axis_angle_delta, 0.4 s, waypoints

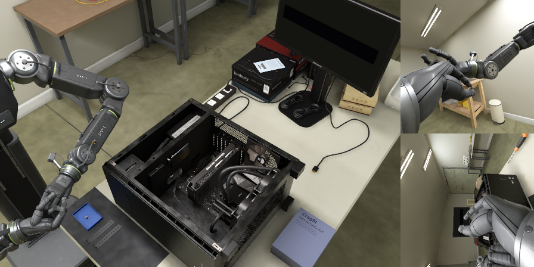R 536 15 408, -14 82 55, 84 39 -38, 8, tips 12 25 105, 13 54 106, 5 37 62, -8 34 55, -18 33 50. L 452 -26 309, 7 -85 -51, -61 37 -70, 0, tips 13 -31 105, 14 -48 106, 5 -37 59, -8 -34 52, -18 -33 48. Base. Camera 1150 -91 1169, -47 50 -73, 75 66 -2

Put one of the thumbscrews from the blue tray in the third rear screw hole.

right rotation: 1.00 0.01 -0.08 0.1; gripper: 0.8; thumb: 0.0 0.0 0.1; index: -0.1 0.0 0.0; middle: 0.0 0.0 0.0; ring: 0.0 0.0 0.0; little: 0.0 0.0 -0.1
left position: 5.4 4.4 8.2; rotation: -0.75 -0.54 0.38 24.9; thumb: 0.1 -0.4 -0.1; index: 0.0 0.4 -0.2; middle: 0.0 0.0 0.1; ring: 0.0 0.0 0.0; little: 0.0 0.0 0.0
base: 0.0 0.0 0.0
